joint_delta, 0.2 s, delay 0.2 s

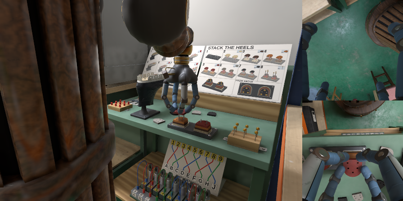R joints 3 -14 -5 109 -1 -98 -22, 408 -222 93, -6 1 -100, 92 39 -6, 39, tips 0 -24 177, 23 0 177, 6 35 180, -34 -6 180. L joints 98 -36 -52 137 -29 -110 27, 347 354 277, 0 0 -100, 0 -100 0, 195, tips 0 110 179, 110 0 179, 0 -110 179, -110 0 179. Torso joints 650. Base. Camera -295 -320 321, 92 29 -27, 30 -96 0

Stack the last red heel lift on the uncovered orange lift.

R501498501499505504499485t500500501i500500500m494491497r509506497 L500500501500501500499500t500500500i500500500m500500500 B500500500
